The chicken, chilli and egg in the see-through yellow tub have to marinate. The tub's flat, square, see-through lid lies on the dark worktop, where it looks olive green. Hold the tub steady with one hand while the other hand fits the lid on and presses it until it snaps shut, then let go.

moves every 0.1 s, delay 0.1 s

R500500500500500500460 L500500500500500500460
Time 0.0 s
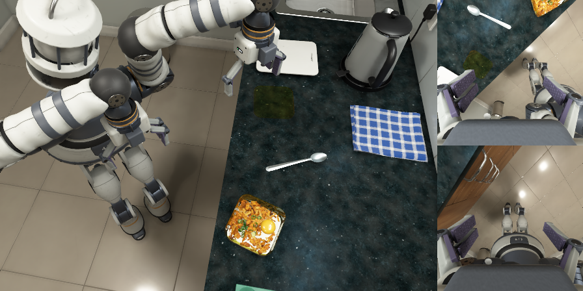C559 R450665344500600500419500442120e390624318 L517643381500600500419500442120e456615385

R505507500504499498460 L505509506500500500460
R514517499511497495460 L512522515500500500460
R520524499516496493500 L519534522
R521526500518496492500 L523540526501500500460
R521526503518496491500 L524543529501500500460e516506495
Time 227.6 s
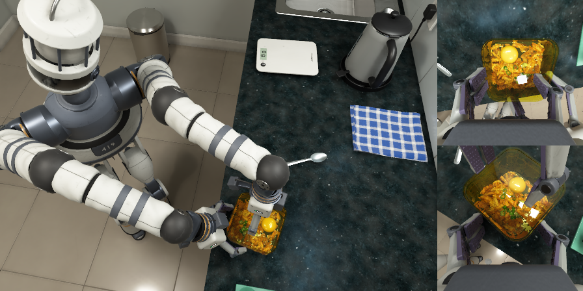C559 R508706310555581521535500406100e415645322 L523696318500600499463499407090e471642361

hold
hold
hold
L500502499
hold
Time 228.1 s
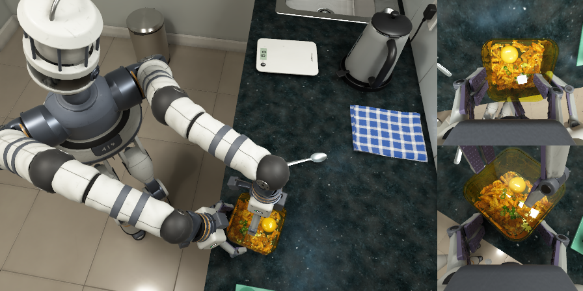C559 R508706310555581521535500406100e415645322 L523696318500600499463499407090e471642361

L500501500
hold
hold
L500502500499499500500
hold
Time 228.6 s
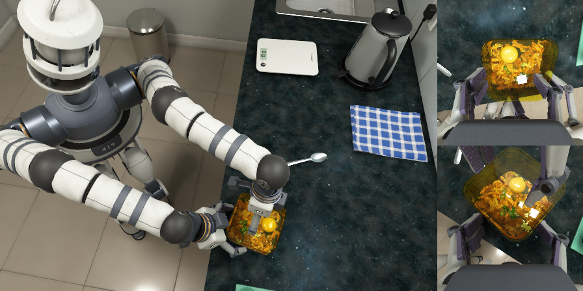C559 R508706310555581521535500406100e415645322 L523696318500600499463499407090e471642361

hold
L500502500
hold
hold
hold
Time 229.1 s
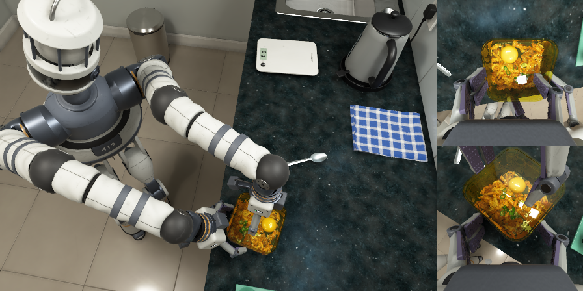C559 R508706310555581521535500406100e415645322 L523696318500600498464499407090e471641361

hold
hold
hold
hold
hold
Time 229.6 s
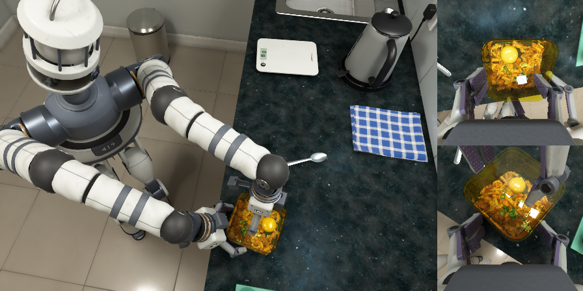C559 R508706310555581521535500406100e415645322 L523696318500600498464499407090e471641361

L501502501
hold
hold
hold
hold
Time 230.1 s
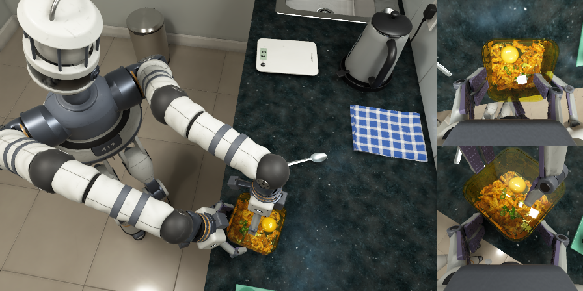C559 R508706310555581521535500406100e415645322 L523696318500600498464499407090e471641361

hold
hold
hold
hold
hold
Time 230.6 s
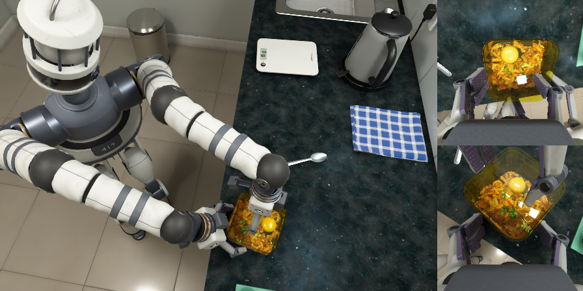C559 R508706310555581521535500406100e415645322 L524696318500600498464498407090e471641361

hold
hold
hold
hold
hold
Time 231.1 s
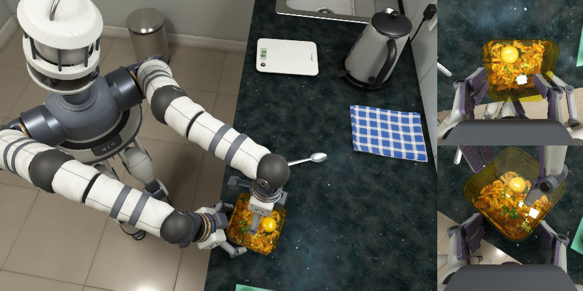C559 R508706310555581521535500406100e415645322 L524696318500600498464498407090e471641362

hold
hold
hold
hold
hold
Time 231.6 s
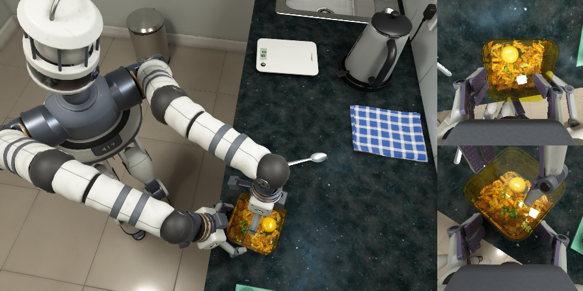C559 R508706310555581521535500406100e415645322 L524696318500600498464498407090e471641362

hold
hold
hold
hold
hold
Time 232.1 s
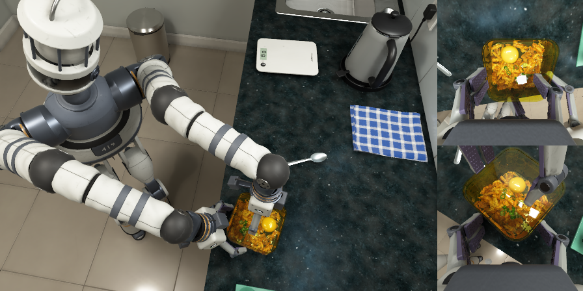C559 R508706310555581521535500406100e415645322 L524696318500600498464498407090e471641362

hold
hold
hold
hold
hold
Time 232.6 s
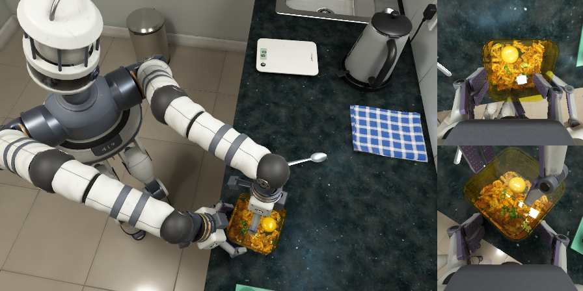C559 R508706310555581521535500406100e415645322 L524696318500600498464498407090e471641362

hold
hold
hold
hold
hold
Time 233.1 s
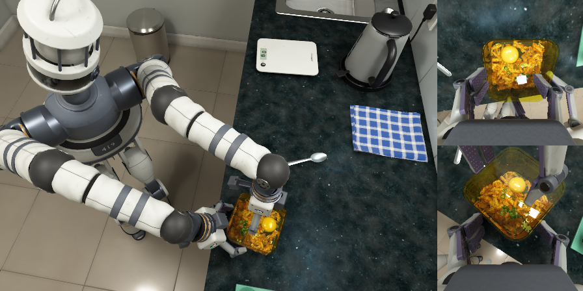C559 R508706310555581521535500406100e415645322 L524696318500600498464499407090e471641362

hold
hold
hold
hold
hold
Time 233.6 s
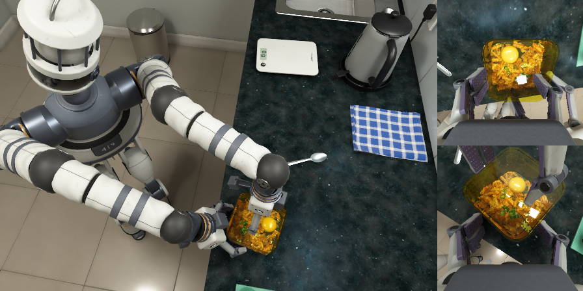C559 R508706310555581521535500406100e415645322 L524696318500600498464499407090e471641362

hold
hold
hold
hold
hold
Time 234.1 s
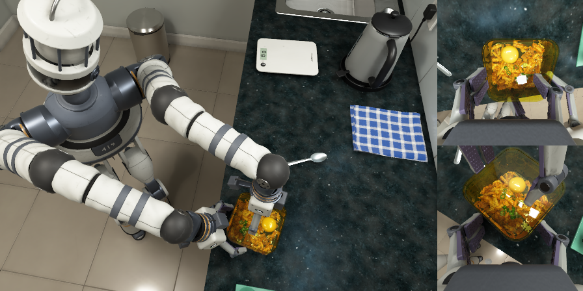C559 R508706310555581521535500406100e415645322 L524696318500600498464499407090e471641362

hold
hold
hold
hold
hold
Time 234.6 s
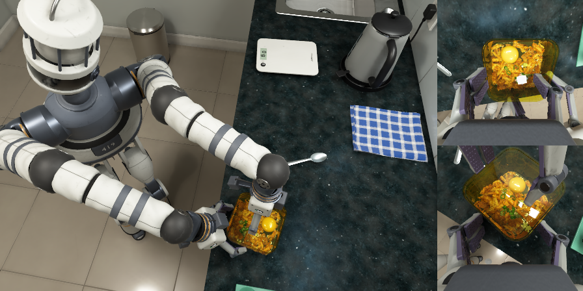C559 R508706310555581521535500406100e415645322 L524696318500600498464499407090e471641362

hold
hold
hold
hold
hold
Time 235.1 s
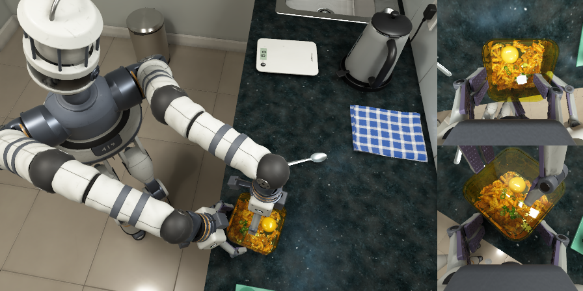C559 R508706310555581521535500406100e415645322 L524696318500600498464499407090e471641362

hold
hold
hold
hold
hold
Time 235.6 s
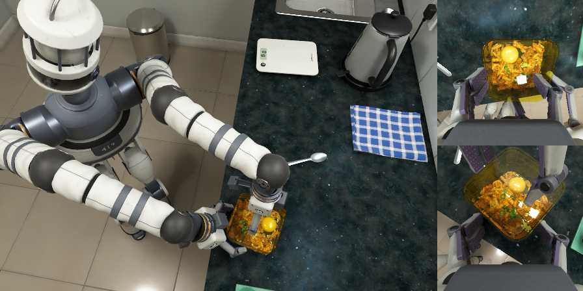C559 R508706310555581521535500406100e415645322 L524696318500600498464499407090e471641362

hold
hold
hold
L500503499499500501500
L500505499
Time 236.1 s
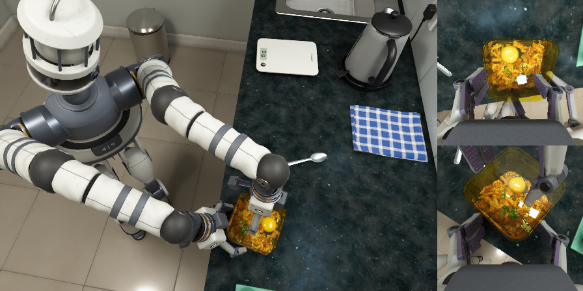C559 R508706310555581521535500406100e415645322 L524696318500600498464498407090e471641362

L500507498498500502500
R501500500 L500508498497500502500
L499509497497500502500e502497502
L499511495497500502500e503497503
L498512494496500503506
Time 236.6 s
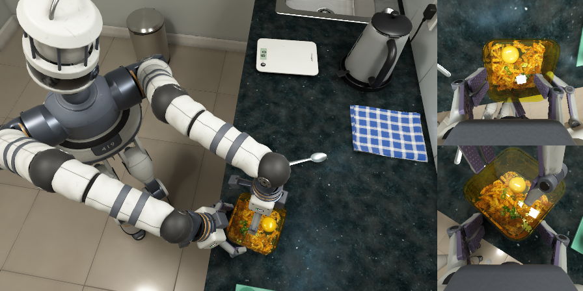C559 R508706310555581521535500406101e415645322 L524697319499600497464497407092e472641362

L498513494
L498513494496500503504
hold
hold
hold
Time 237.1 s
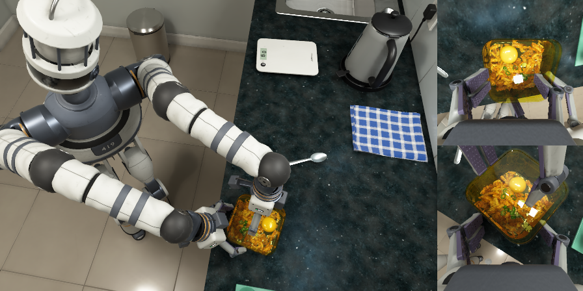C559 R508706310555581521535500406101e415646322 L523697318498600496464496407091e472640363

hold
hold
hold
hold
hold
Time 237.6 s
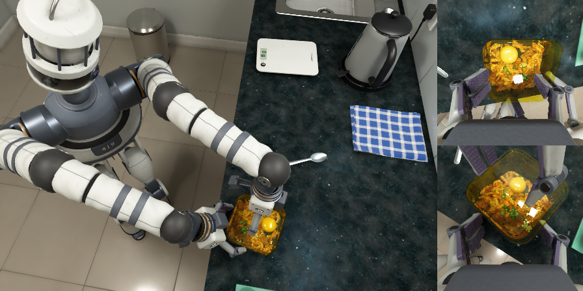C559 R508706310555581521535500406101e415646322 L523697318498600496464496407091e472640363

hold
hold
hold
hold
hold
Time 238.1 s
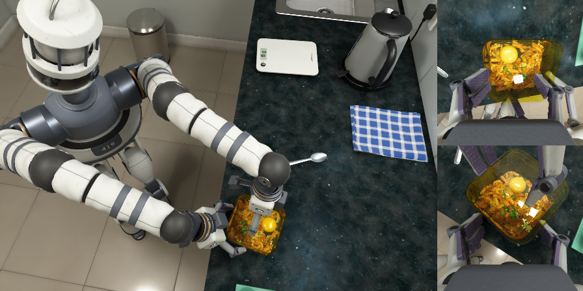C559 R508706310555581521535500406101e415646322 L523697318498600496464495407091e472640363

R502500500
hold
hold
hold
hold
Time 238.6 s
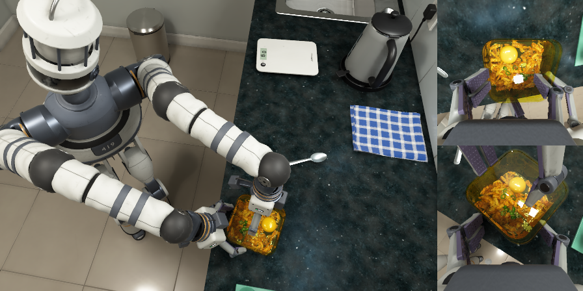C559 R508706310555581521535500406101e415646322 L523697318498600496464495407091e472640363

hold
hold
hold
hold
hold
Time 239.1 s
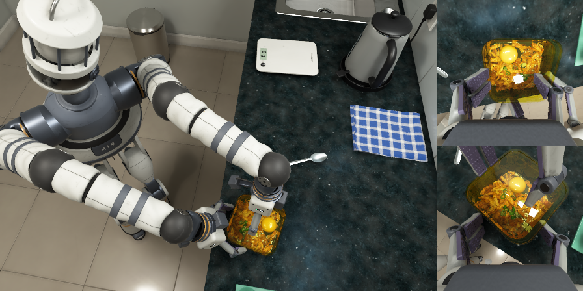C559 R508706310555581521535500406101e415646322 L523697318498600496464495407091e472640363

hold
hold
hold
hold
hold
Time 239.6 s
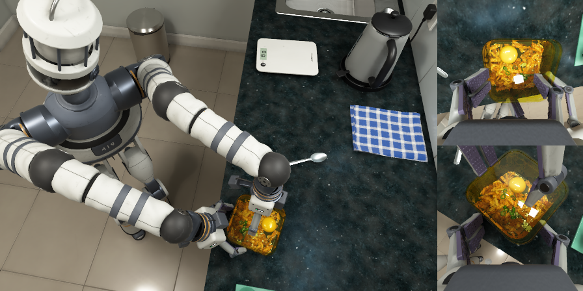C559 R508706310555581521535500406101e415645322 L523697318498600495464495407091e472640363

hold
hold
hold
hold
hold
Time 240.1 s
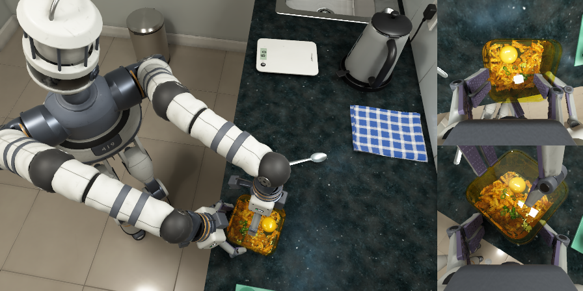C559 R508706310555581521535500406101e415645322 L523697318498600495464495407091e472640363

L500510496499502502510
L500508497500504501500
R501500500 L500506497500506500500
L501504498500508500500
L501498500501509499490
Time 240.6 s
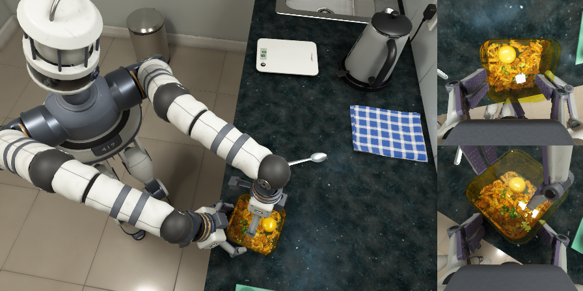C559 R508706310555581521535500406100e415645322 L523698317499600497459497409102e473641363

R499501500 L501497500501509499500
L500499499501506500500
hold
hold
hold
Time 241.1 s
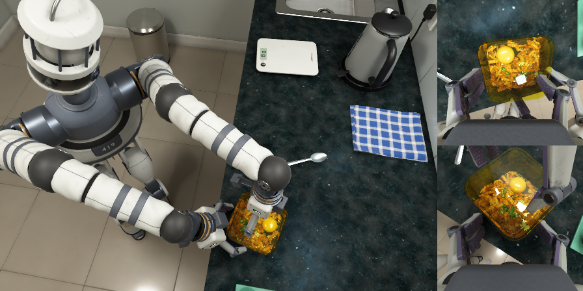C559 R508706310555581521535500406100e415645322 L524697317499600498450498413095e473641363

hold
hold
hold
hold
hold
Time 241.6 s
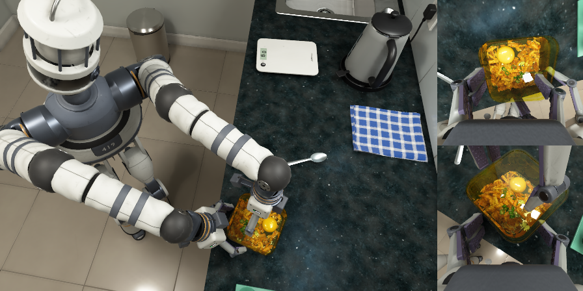C559 R508706310555581521535500406100e415645322 L524697317499600499450498413095e473641363

R500502499
hold
hold
hold
hold
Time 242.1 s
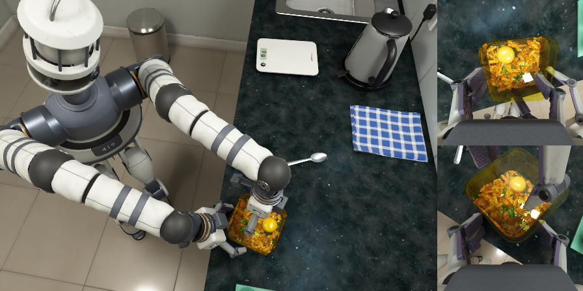C559 R508706310555581521535500406100e415645322 L524697317499600499450499413095e473641363

hold
hold
hold
hold
hold
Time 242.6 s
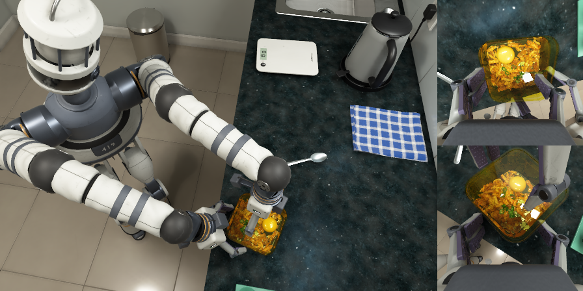C559 R508706310555581521535500406100e415645322 L524697317499600499450499413095e473641363

hold
hold
hold
hold
hold
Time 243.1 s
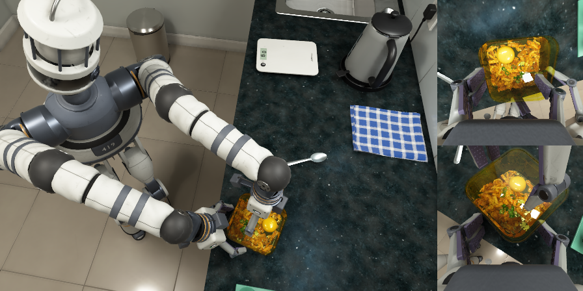C559 R508706310555581521535500406100e415645322 L524697317499600499450499413095e473641363

hold
hold
hold
hold
hold
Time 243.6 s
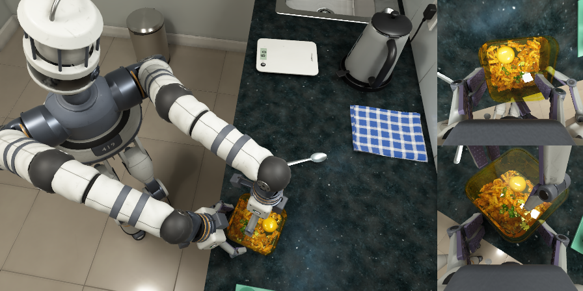C559 R508706310555581521535500406100e415645322 L524697317499600499450499413095e473641363

hold
R495501498 L500498500500498500500
R489501496 L500494499500496500500
R485499494 L497495492501495500500
R485497495 L494499486501496500500
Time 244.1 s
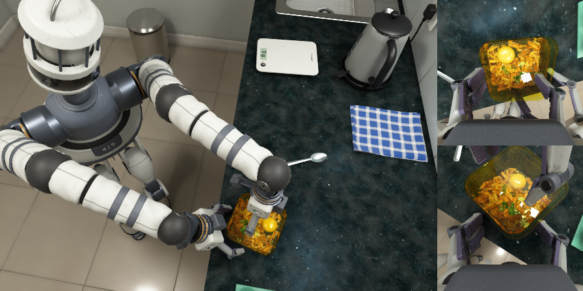C559 R505706309555581521535500406100e412642321 L524695317500600499453499412094e474642362

R491499497 L495504488501497500500
L498505494
L500504499
hold
hold
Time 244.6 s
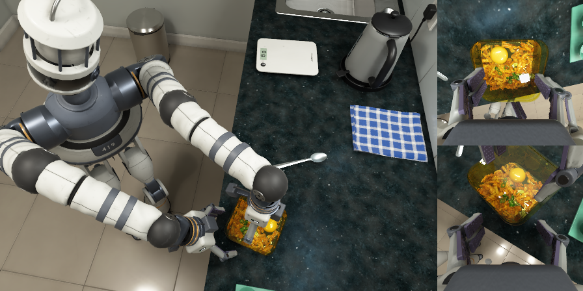C559 R502706308555581521535500406100e410640320 L522696313500600500456500410094e475645361

hold
hold
hold
L500501500
hold
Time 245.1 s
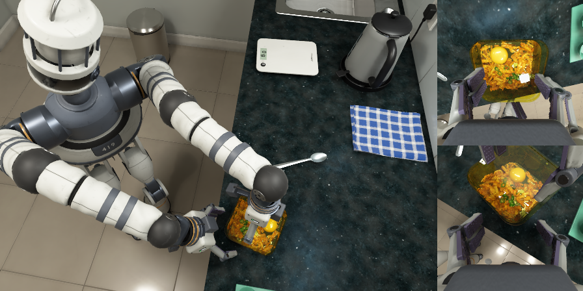C559 R502706308555581521535500406100e410640320 L522696313500600500456500410094e475645361

L500502500
L500502500500503500500
L500502501500509500500
L500502502500514500500
L501502502500518500500
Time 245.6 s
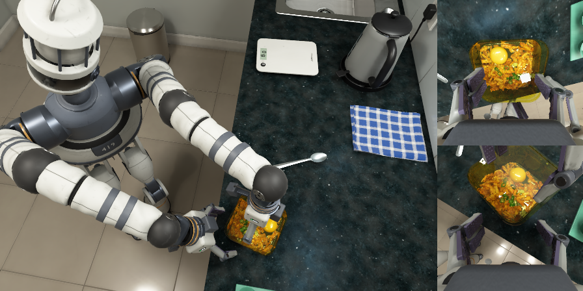C559 R502706308555581521535500406100e410640320 L522697313500600500449500414094e475644361

L501502502500519500500
L501502502500520500500
L500501502500516500500
hold
hold
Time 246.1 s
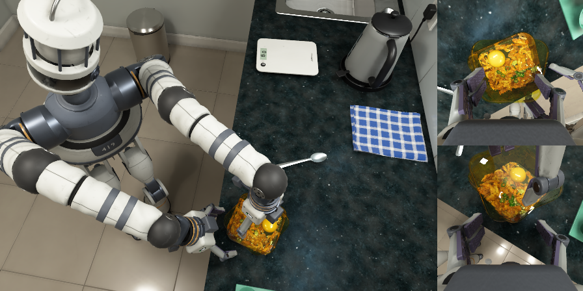C559 R502706308555581521535500406100e410640320 L522697314500600500426500432094e474643362

hold
hold
hold
hold
hold
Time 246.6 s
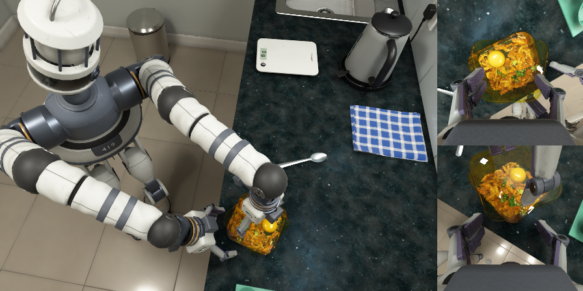C559 R502706308555581521535500406100e410640320 L522697314500600500426500433094e474643362

hold
hold
hold
hold
hold
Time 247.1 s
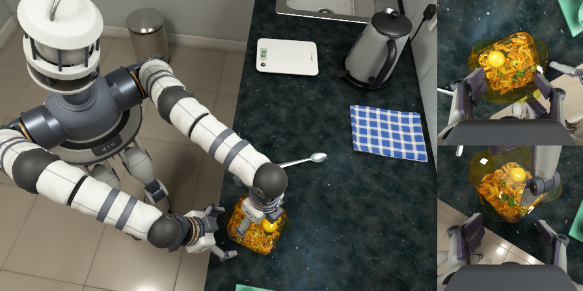C559 R502706308555581521535500406100e410640320 L522697314500600500426500433094e474643362

hold
hold
hold
hold
hold
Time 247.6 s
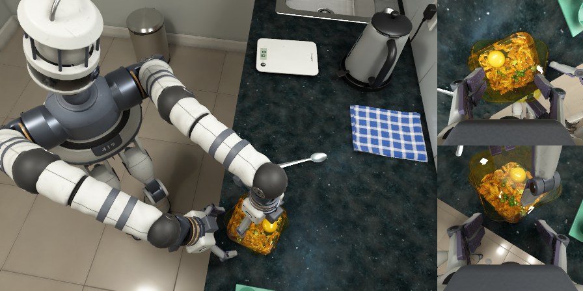C559 R502706308555581521535500406100e410640320 L522697314500600500426500433094e474643362

hold
hold
hold
hold
hold
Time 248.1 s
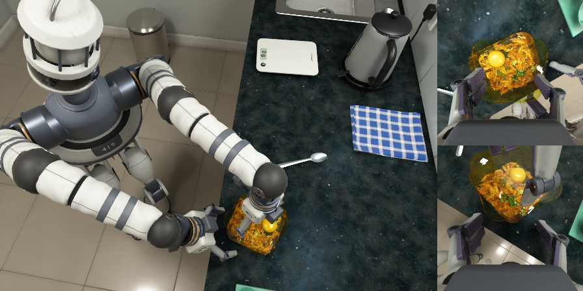C559 R502706308555581521535500406100e410640320 L522697314500600500426500433094e474643362

L500501500500501500500
L500501500500506500500
L500502500500513500500
L501501500500517500500
L501501500500519500500
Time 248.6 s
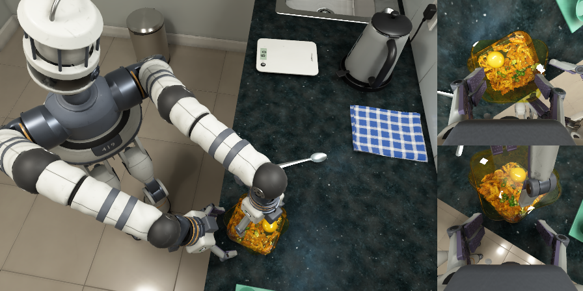C559 R502706308555581521535500406100e410640320 L522697314500600500419500442095e475642363

L500501500500519500500
L500501500500519500500
L500501500500519500500
L500501500500520500500
L501501500500520500500
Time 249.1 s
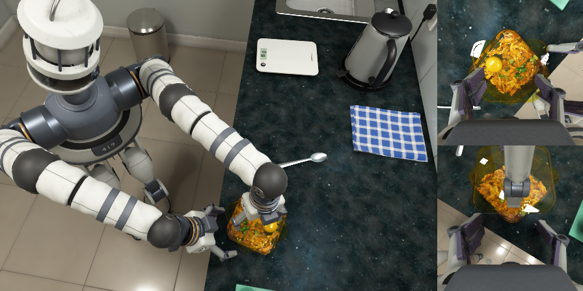C559 R502706308555581521535500406100e410640320 L522697314500600500404500472095e475641363

L501501500500519500500
L501501500500519500500
L500501500500519500500
L500501500500519500500
L500501500500519500500
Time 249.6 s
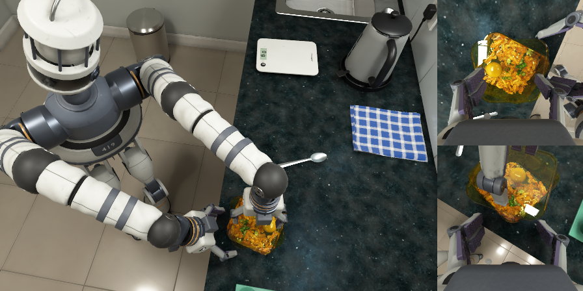C559 R502706308555581521535500406100e410640320 L522697314500600500400500506095e477641364

L500501500500519500500
L500501500500519500500
L500501500500514500500
hold
hold
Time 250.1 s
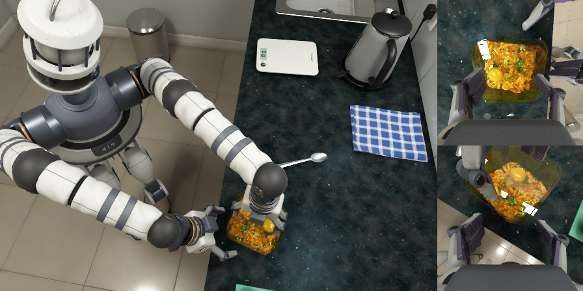C559 R502706308555581521535500406100e410640320 L522697314500600500406500534095e477640365

hold
hold
hold
hold
hold
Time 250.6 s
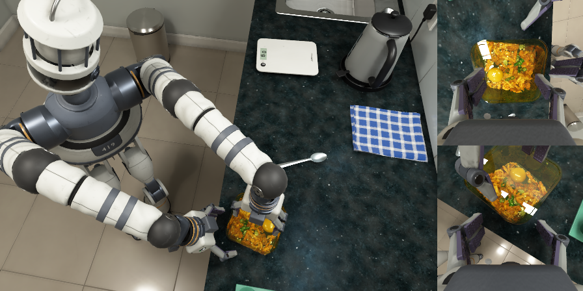C559 R502706308555581521535500406100e410640320 L522697314500600500406500534094e477640365

hold
hold
hold
hold
hold
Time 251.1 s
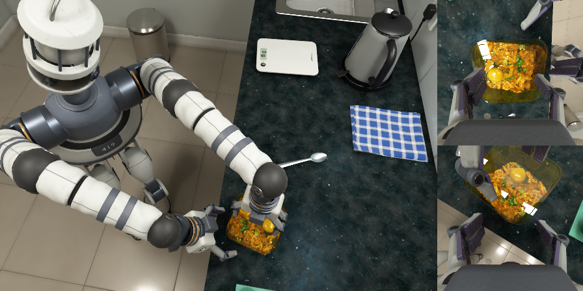C559 R502706308555581521535500406100e410640320 L522697314500600500406500534094e477640365

hold
hold
hold
hold
hold
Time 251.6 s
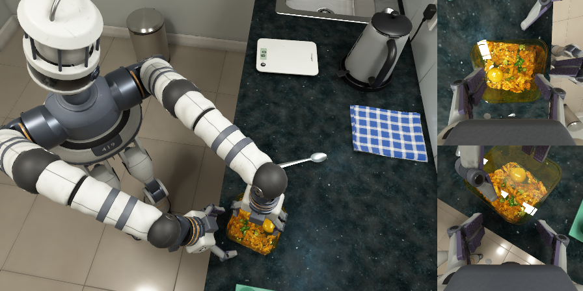C559 R502706308555581521535500406100e410640320 L522697314500600500406500534094e477640365

hold
hold
hold
hold
hold
